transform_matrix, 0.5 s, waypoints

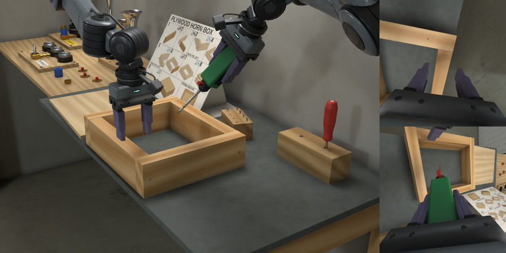R 213 -22 269, -12 52 -85, 7 85 51, 46. L 10 64 141, 1 0 -100, -99 16 -1, 58. Base. Camera -596 -820 612, 61 69 -40, 75 -66 0
right matrix: -0.990 0.074 -0.123 0.213 -0.001 0.855 0.519 -0.022 0.144 0.514 -0.846 0.269; gripper: 0.046
left matrix: -0.158 -0.987 0.005 0.010 -0.987 0.158 0.000 0.064 -0.001 -0.005 -1.000 0.141; gripper: 0.058
base: 0.000 0.000 0.000

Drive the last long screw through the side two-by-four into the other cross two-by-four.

right matrix: -0.908 -0.416 0.041 0.326 -0.379 0.861 0.340 0.081 -0.176 0.294 -0.939 0.275; gripper: 0.036
left matrix: -0.158 -0.987 0.004 0.010 -0.987 0.158 -0.001 0.064 0.000 -0.004 -1.000 0.141
